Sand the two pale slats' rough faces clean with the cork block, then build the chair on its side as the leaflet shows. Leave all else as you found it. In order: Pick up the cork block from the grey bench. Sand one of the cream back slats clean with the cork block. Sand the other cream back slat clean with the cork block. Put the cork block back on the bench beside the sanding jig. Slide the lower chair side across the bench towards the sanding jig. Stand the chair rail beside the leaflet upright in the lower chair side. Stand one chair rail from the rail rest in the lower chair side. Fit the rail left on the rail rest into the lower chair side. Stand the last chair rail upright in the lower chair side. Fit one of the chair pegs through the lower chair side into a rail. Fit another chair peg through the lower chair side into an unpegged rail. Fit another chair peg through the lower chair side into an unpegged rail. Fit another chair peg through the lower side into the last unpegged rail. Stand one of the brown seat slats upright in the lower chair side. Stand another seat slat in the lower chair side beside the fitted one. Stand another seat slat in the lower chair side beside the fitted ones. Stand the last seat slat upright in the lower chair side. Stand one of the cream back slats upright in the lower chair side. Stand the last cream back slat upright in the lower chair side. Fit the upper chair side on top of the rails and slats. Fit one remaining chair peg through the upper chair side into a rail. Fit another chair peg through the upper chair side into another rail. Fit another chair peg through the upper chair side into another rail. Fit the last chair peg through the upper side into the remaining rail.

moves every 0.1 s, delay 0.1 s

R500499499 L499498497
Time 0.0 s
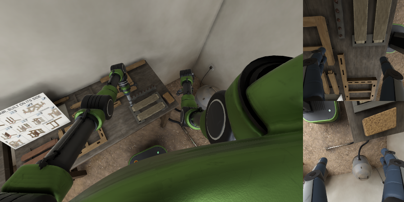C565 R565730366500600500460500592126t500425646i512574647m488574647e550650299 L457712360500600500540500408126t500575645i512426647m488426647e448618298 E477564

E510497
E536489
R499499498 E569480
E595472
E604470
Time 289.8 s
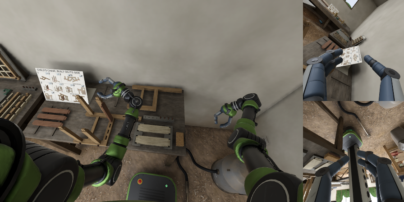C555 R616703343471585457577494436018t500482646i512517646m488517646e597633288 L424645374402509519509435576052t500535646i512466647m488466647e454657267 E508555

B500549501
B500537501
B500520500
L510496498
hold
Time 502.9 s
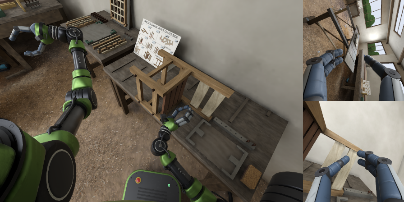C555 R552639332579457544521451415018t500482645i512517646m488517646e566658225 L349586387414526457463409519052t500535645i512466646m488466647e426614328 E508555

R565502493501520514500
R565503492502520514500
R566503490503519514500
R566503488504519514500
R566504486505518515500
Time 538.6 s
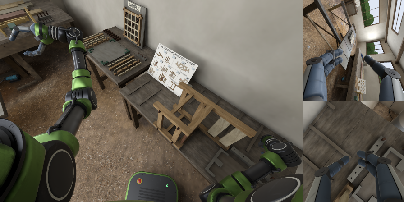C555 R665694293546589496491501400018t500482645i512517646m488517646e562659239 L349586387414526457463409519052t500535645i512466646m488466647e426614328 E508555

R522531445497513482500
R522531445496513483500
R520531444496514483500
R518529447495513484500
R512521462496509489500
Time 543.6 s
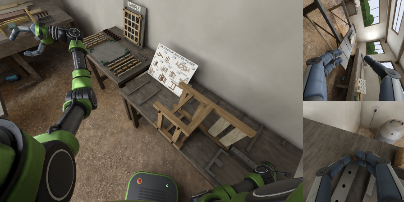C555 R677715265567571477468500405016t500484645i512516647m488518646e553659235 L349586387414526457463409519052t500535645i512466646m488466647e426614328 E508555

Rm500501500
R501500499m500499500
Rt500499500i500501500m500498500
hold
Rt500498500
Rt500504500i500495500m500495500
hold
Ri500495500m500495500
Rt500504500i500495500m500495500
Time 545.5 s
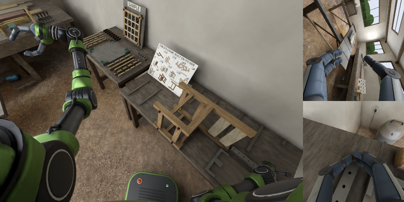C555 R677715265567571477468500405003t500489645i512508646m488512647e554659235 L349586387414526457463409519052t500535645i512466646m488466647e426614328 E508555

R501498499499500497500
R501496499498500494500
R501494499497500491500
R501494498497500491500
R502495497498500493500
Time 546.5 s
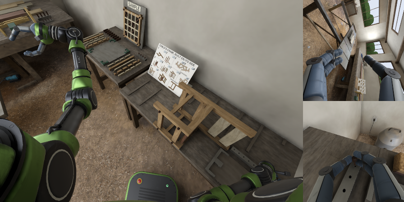C555 R678711264574562475468500405003t500489645i512508647m488511646e551659234 L349586387414526457463409519052t500535645i512466646m488466647e426614328 E508555

R500488498
hold
R501498499
hold
hold
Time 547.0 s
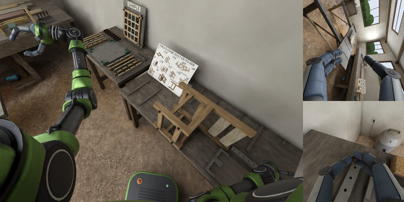C555 R679708264575562475468500405003t500489645i512508646m488511647e551659234 L349586387414526457463409519052t500535645i512466646m488466647e426614328 E508555

hold
R497493518500495506500
R493486538501490512500
R490480554501486517500
R488479559502485519500t500507497i500495498
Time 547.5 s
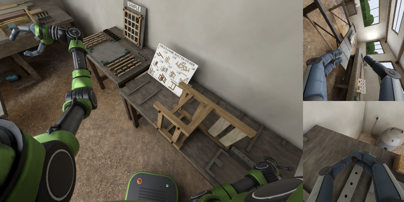C555 R677705274570569481476497403003t500489645i512508646m488511647e554659235 L349586387414526457463409519052t500535645i512466646m488466647e426614328 E508555

R486478560502485519500i500494497m500493497
R484477561502485519500t500509496i500493497m500492497
R481477561502484519500
R480476561502484519500
R478476559502484519500t500508497
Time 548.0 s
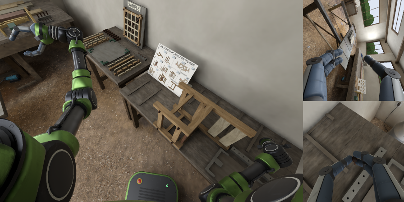C555 R669696301551586496499496400002t500490645i512507646m488511647e567658242 L349586387414526457464409519052t500535645i512466646m488466647e426614328 E508555

R476476559502485519500
R474476558502485520500
R472476557502485520500
R470475555502485520500
R467475554502484519500
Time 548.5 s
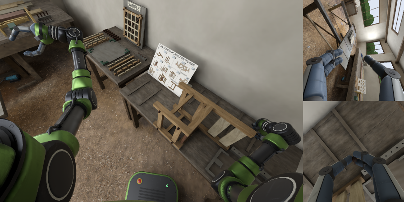C555 R656685328523597507523502403002t500490645i512507646m488511647e580654254 L348586387414526457464409519052t500535645i512466646m488466647e426614328 E508555

R465475551502484519500
R463476548502484519500
R461477545502485520500
R459477542502485520500
R458478539502485520500
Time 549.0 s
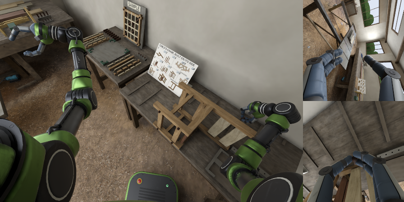C555 R641677346496599511541512410002t500490645i512507646m488511647e590647267 L348586386414526457464409519052t500535645i512466646m488466647e426614328 E508555

R457478536502484519500
R456479532502484519500
R456480528502484519500
R456482525502485519500
R458483522502485519500t500507497i500495498
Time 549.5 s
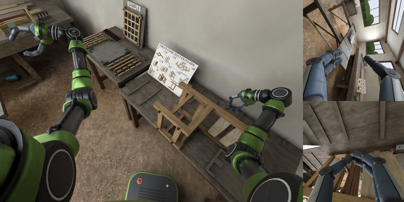C555 R620667361464593508556529423002t500490645i512507646m488511647e594640278 L348586386414526457464409519052t500535645i512466646m488466647e426614328 E508555

R459484519502485519500t500508497m500491497
R462485516502485519500t500505498i500497499m500493498
R464487514502485520500
R466488512502485519500
R463488509501488515500
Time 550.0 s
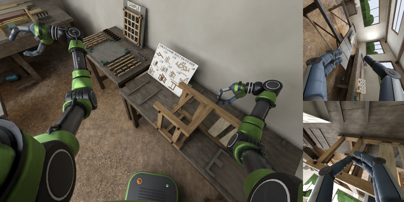C555 R605662367441581500561545435003t500489645i512508646m488511647e596634287 L348586386414526457464409519052t500535645i512466646m488466647e426614327 E508555

R461488505501491511500
R469491502
hold
hold
hold
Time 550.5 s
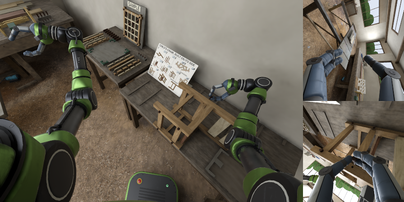C555 R594659369434575496562551441003t500489645i512508646m488511647e594634289 L348586386414526457463409519052t500535645i512466646m488466647e426614327 E508555

hold
R500499499
R499497499
R497495499500500501500
R496495499
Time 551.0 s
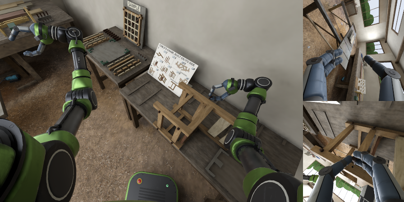C555 R593658369433574496562552441003t500489645i512508646m488511647e593634289 L348586386414526457464409519052t500535645i512466646m488466647e426614327 E508555

R496495499
R496497498
R495498496
R495499495499499500500
R495499494
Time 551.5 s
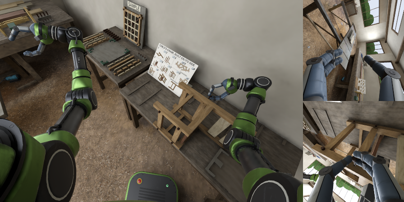C555 R592657368433574495561552441003t500489645i512508646m488511647e592635288 L348586386414526457464409519052t500535645i512466646m488466647e426614327 E508555

R495499494
R495499494
R495499494
R495499494
R495499494
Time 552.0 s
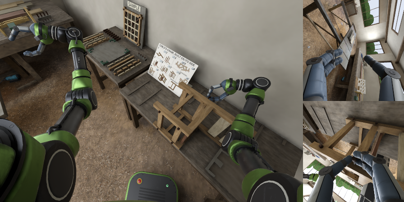C555 R590657366433574495562551441003t500489645i512508646m488511647e591637287 L348586386414526457464409519052t500535645i512466646m488466647e426614327 E508555

R496500495
R497499496
hold
hold
hold
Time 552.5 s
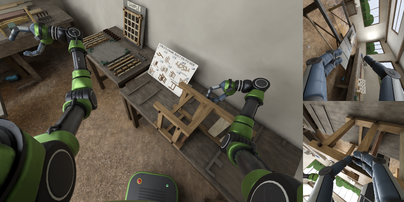C555 R588657365433574495562551441003t500489645i512508646m488511647e590638286 L348586386414526457464409519052t500535645i512466646m488466647e426614327 E508555

Rt500504498i500498499m500494497
Rt500501500i500499500m500498500
Rt500499500i500501500m500501500
Rt500498500i500502500m500502500
Rt500497500i500504500m500503500
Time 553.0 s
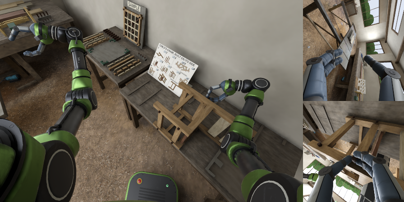C555 R588657365433574494562551441006t500487645i512509646m488512647e590638286 L348586386414526457464409519052t500535645i512466646m488466647e426614327 E508555

Rt500496500i500505500m500504500
Rt500495500i500508500m500505499
Ri500506500m500503499
Rt500498500
hold
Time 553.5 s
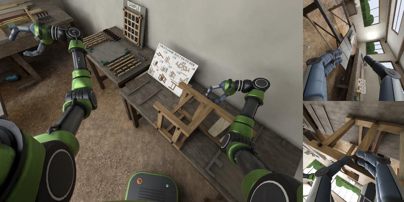C555 R588657365433574494562551441018t500482645i512517646m488517646e590638286 L348586386414526457464409519052t500535645i512466646m488466647e426614327 E508555

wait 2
R501500499
R503500501
R505500504
R507499506
R509500506501500500500
R510501502501498499500
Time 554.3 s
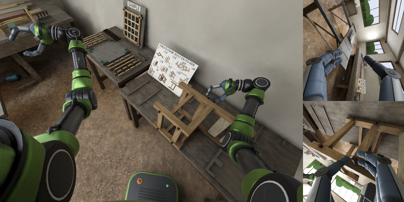C555 R590657367433574494562551441018t500482645i512517646m488517646e592636288 L348586386414526457464409519052t500535645i512466646m488466647e426614327 E508555

R510503499502496498500
R510506495503494497500
R509507493503494497500
R505505492502495498500
R500503492501497499500
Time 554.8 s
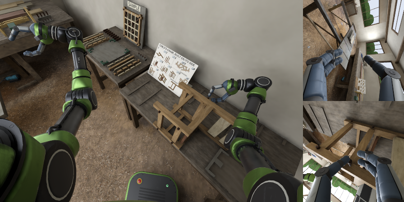C555 R594660366436576493567551446018t500482645i512517646m488517646e594633289 L348586386414526457464409519052t500535645i512466646m488466647e426614327 E508555

R496501492
R495499492
R494498493
R494499493
R494499494
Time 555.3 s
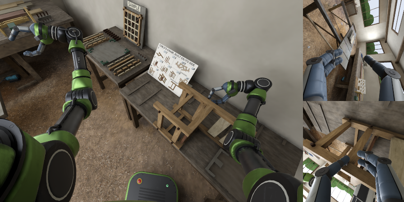C555 R593660363436577492568551448018t500482645i512517646m488517646e592636287 L348586386414526457464409519052t500535645i512466646m488466647e426614327 E508555

R496499495
R497499496
R497499496
hold
R499499498
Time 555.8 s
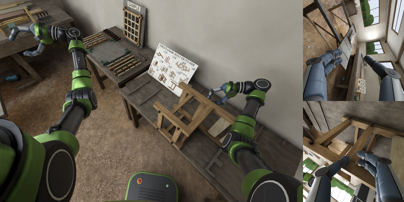C555 R591660362436577492568551448018t500482645i512517646m488517646e591637286 L348586386414526457464409519052t500535645i512466646m488466647e426614327 E508555

R503499502
R508499506
R512499510
R513499511
R510499508
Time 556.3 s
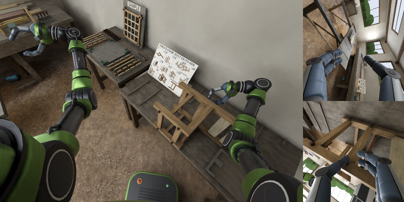C555 R594660365436576492568551448018t500482645i512517646m488517646e594634289 L348586386414526457463409519052t500535645i512466646m488466647e426614328 E508555

hold
hold
hold
hold
hold
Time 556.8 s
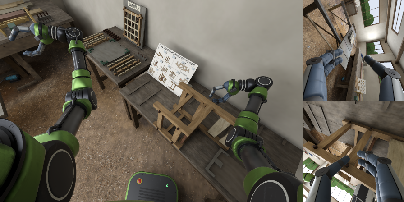C555 R596660366436577492568551448018t500482645i512517646m488517646e595632290 L348586386414526457464409519052t500535645i512466646m488466647e426614327 E508555

R502500514t500495500i500505500m500505500
R502500530t500487500i500513500m500513500
R496499546t500480500i500520500m500520500
R489499550
R488499537501500499500
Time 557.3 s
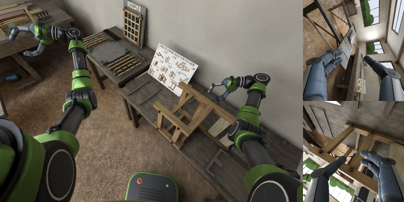C555 R595660377436576491568552448047t500467645i512531647m488531647e597620301 L348586386414526457464409519052t500535645i512466646m488466647e426614328 E508555

hold
hold
R500498498
hold
hold
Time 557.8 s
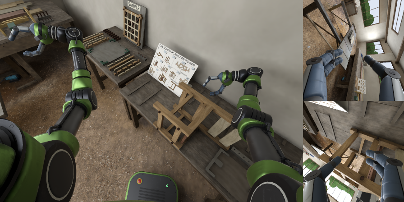C555 R593660384436577492569551448059t500461645i512538646m488538646e598615305 L348586386414526457464409519052t500535645i512466646m488466647e426614327 E508555

hold
hold
hold
hold
hold
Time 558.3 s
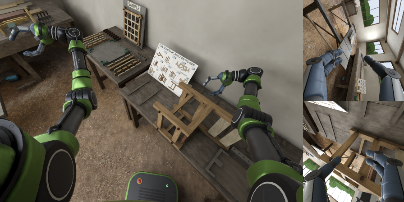C555 R593660384436577492569551448059t500461645i512538646m488538646e597615304 L348586386414526457464409519052t500535645i512466646m488466647e426614327 E508555

hold
hold
hold
hold
hold
